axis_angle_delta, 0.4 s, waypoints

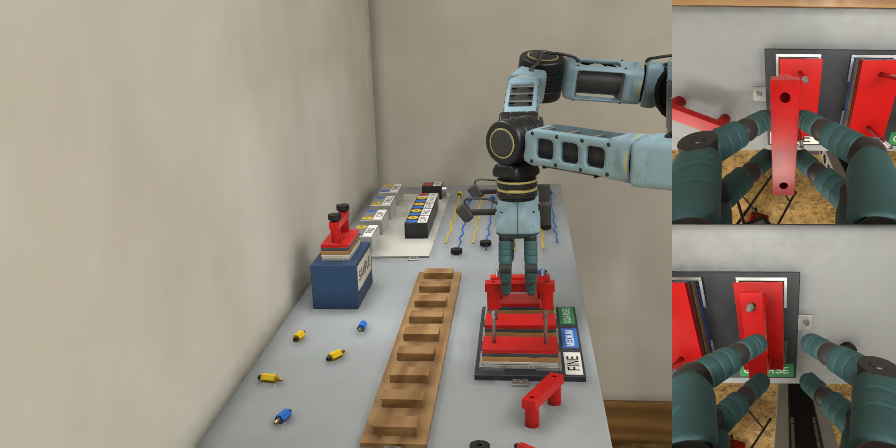R 391 71 121, 1 1 -100, 1 -100 -1, 25, tips 19 -21 131, 19 21 131, -19 21 131, -19 -20 131. L 395 342 149, 0 0 -100, 0 -100 0, 14, tips 19 15 131, 19 -15 130, -19 -15 131, -19 15 131. Base. Camera 393 1740 596, 19 -95 -24, -98 -18 -6

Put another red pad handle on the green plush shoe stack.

right position: 0.0 -16.5 1.0; rotation: -0.62 0.78 0.09 0.4; gripper: 2.7; thumb: 0.0 0.0 0.0; index: 0.0 0.1 0.0; middle: 0.0 0.0 0.0; ring: 0.0 -0.1 0.0
left position: 0.0 -0.1 0.0; rotation: 1.00 0.04 0.01 0.5; gripper: 0.0; thumb: 0.0 -1.3 -0.5; index: 0.0 2.5 -1.3; middle: 0.0 2.4 -1.3; ring: 0.0 -2.6 -1.4
base: 0.0 0.0 0.0
